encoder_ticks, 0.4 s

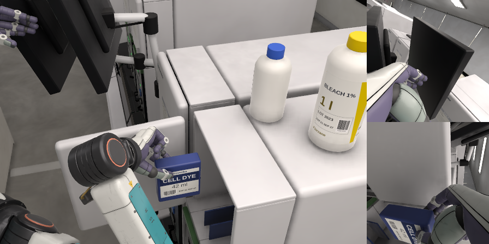R joints 38 84 40 130 101 -110 -19, 256 -392 1608, 49 -49 -72, 72 70 1, 26, tips 15 26 122, 24 66 123, 6 66 123, -8 28 64, -17 31 56. L joints 135 39 -53 115 -89 93 -45, 299 15 1803, 36 -83 -43, -92 -40 0, 93, tips 15 10 122, 21 -103 119, 4 -105 123, -13 -106 119, -28 -102 98. Torso joints 687. Camera -200 -714 2166, 67 41 -62, 51 -86 -1
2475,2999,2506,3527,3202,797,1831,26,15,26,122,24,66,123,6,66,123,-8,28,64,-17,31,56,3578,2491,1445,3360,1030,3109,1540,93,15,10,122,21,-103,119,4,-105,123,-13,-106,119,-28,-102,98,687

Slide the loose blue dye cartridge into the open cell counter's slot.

2481,3006,2499,3522,3203,801,1828,11,20,60,107,21,46,117,5,48,115,-8,29,64,-17,31,57,3559,2475,1475,3354,1018,3135,1537,93,15,10,122,21,-103,119,4,-105,123,-13,-106,119,-28,-102,98,657
